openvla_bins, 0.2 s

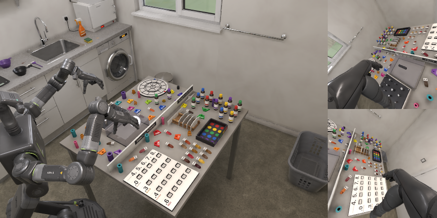R -203 102 1343, 6 77 64, 90 -31 29, 96, tips 15 -12 123, 21 106 124, 4 106 125, -13 107 122, -28 104 102. L -455 -124 1648, 5 77 63, -91 30 -30, 96, tips 15 12 123, 23 -106 124, 6 -106 125, -10 -40 76, -21 -38 75. Base. Camera 1313, -6 -77 -63

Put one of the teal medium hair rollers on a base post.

128 128 128 128 128 128 255 128 128 128 128 128 128 128 128 128 128 128 128 128 128 128 128 128 128 128 128 128 255 128 128 128 128 128 128 128 128 128 128 128 127 128 128 127 128 128 128
